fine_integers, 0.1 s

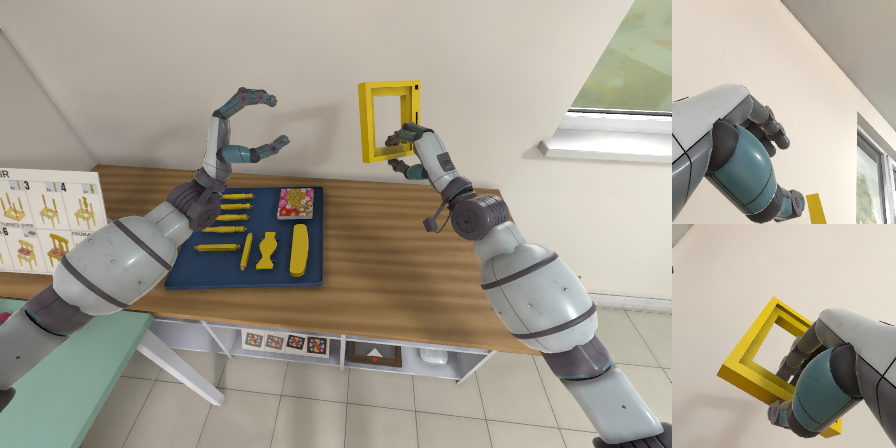R 797 -69 318, 71 60 -38, 37 14 92, 23, tips 22 34 153, 29 77 154, 6 77 154. L 707 191 423, 36 -92 17, -43 -33 -84, 57, tips 22 -19 153, 30 -96 155, 6 -96 154. Base. Head 6 46. Camera 186 9 685, 69 7 -72, 10 -99 0
79738,-6892,31793,11158,20359,14508,2259,2161,3430,15327,2900,7735,15438,599,7723,15386,70743,19059,42319,8538,-17387,23019,5658,2159,-1915,15337,2978,-9592,15481,584,-9634,15445,0,0,0,1051,8032

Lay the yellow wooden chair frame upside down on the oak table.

79020,-5386,33661,9658,20370,15827,777,2430,6631,14278,2967,5671,14653,651,6537,14861,72464,16692,44785,6000,-17992,23390,5654,2174,-1914,15343,2978,-9611,15483,585,-9629,15450,0,-8,-2,1049,8032
